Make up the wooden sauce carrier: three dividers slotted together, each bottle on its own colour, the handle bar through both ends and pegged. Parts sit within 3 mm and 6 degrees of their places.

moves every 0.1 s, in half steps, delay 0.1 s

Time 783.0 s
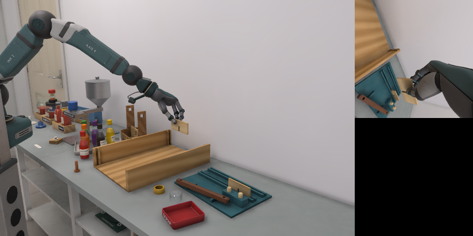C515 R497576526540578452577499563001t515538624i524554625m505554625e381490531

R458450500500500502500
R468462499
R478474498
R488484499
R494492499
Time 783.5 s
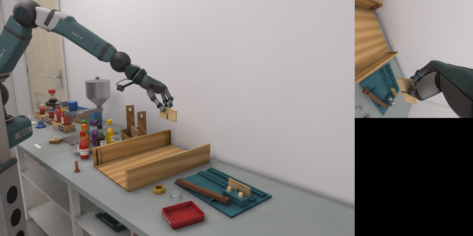C515 R488566526539579452577500563001t514538624i524554625m506554625e369481531

R498498500
hold
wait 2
B500500505
B500500515
B500500527
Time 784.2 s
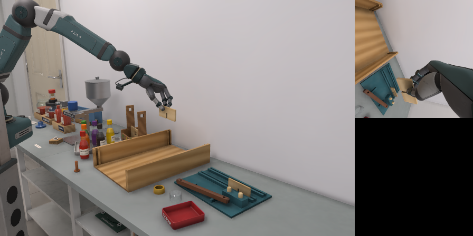C515 R487565527539579452577500563001t514538624i524554625m506554625e368480531

R500500502 B500500538
B500500547
R500500502 B500500556
B500500564
R500498502 B500500570
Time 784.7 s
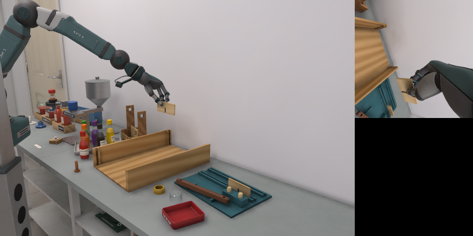C515 R484565551546579459567500574001t514538624i524554625m506554625e366480537

B500500575
B500500579
R498500502 B500500581
B500500581
B500500580
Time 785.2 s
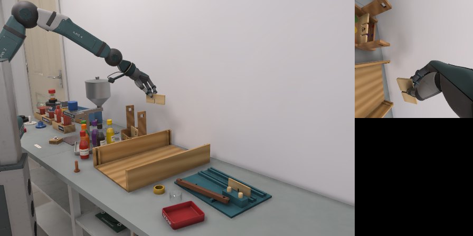C515 R468565594555579473544500590001t514538624i524554625m506554625e358480548

R500500500 B500500578
R500500500500500500500 B500500573
B500500567
R500500500 B500500560
B500500552
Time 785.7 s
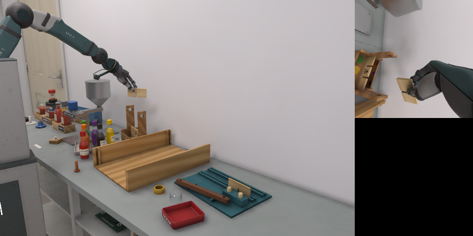C515 R441565631561579489518500598001t514538624i524554625m506554625e348480557

B500500543
R500500498 B500500533
B500500522
B500500510
R502500500 B497500502
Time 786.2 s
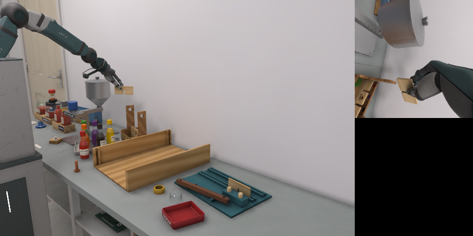C515 R423565647562579498503500600001t514538624i524554625m506554625e341480560

B490500500
B481500500
R502498496 B472500500
B463500500
B455500500
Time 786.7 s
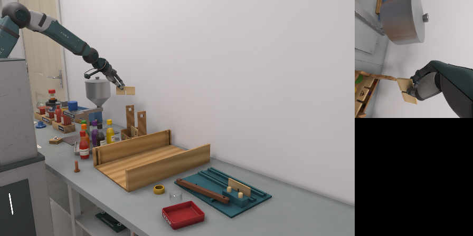C515 R427565642562579498503500600001t514538624i524554625m506554625e346480555

B448500501
B443500501
B438500501
B433500501
B430500501
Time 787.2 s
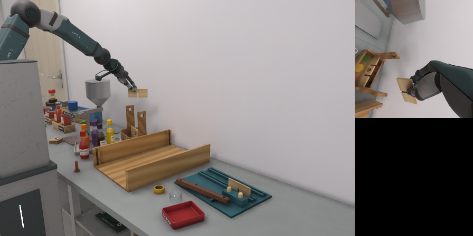C515 R447565622562579498503500600001t514538624i524554625m506554625e366480535

B429500501
B428500501
B429500501
B431500501
B434500501
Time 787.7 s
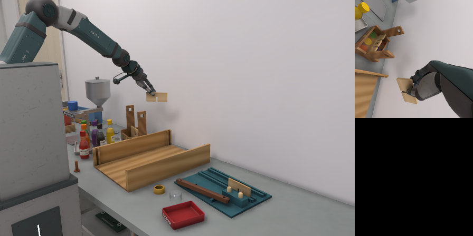C515 R473565596562579499502500600001t514538624i524554625m506554625e392480508

B438500501
B444500501
R498500502500500500500 B450500501
B457500501
R500500500 B465500501
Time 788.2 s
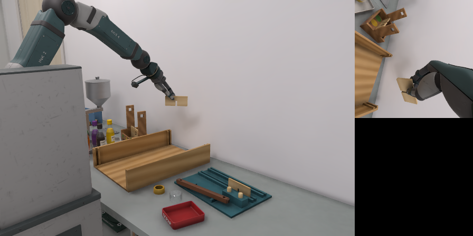C515 R495565574562579499502500600001t514538624i524554625m506554625e414480486

B474500500
B483500500
B492500500
hold
hold
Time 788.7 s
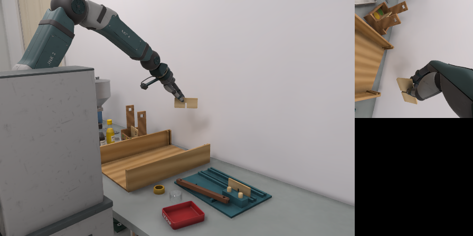C515 R504565565561579499502500600001t514538624i524554625m506554625e423480477

hold
hold
hold
hold
R493500507500498500500
